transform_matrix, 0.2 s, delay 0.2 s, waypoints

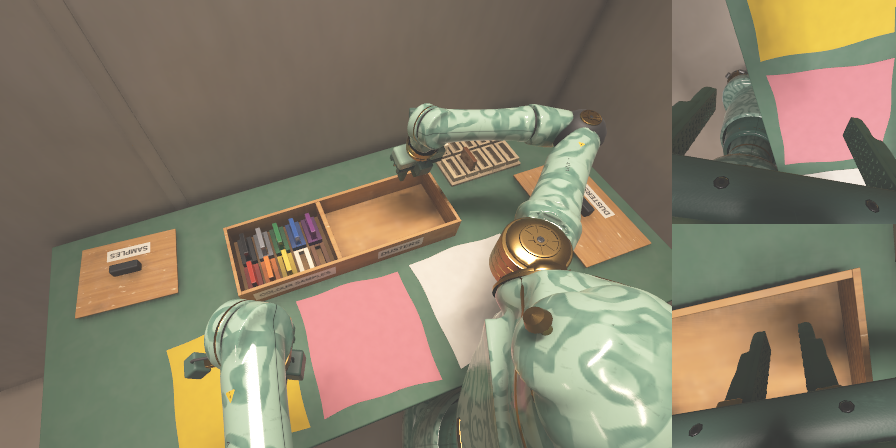R 264 -561 125, 10 -23 -97, -91 -42 0, 26. L 474 -32 256, 0 0 -100, 0 -100 0, 110. Base. Camera 356 78 870, 8 -54 -84, -99 -9 -4
right matrix: 0.412 -0.906 0.103 0.264 -0.876 -0.424 -0.228 -0.561 0.250 0.004 -0.968 0.125; gripper: 0.026
left matrix: 1.000 -0.001 -0.003 0.474 -0.001 -1.000 0.000 -0.032 -0.003 0.000 -1.000 0.256; gripper: 0.110
base: 0.000 0.000 0.000

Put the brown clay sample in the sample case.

right matrix: 0.405 -0.909 0.104 0.217 -0.877 -0.418 -0.237 -0.591 0.259 0.004 -0.966 0.124
left matrix: 1.000 0.000 0.000 0.475 0.000 -1.000 0.000 -0.031 0.000 0.000 -1.000 0.256
base: 0.000 0.000 -0.001
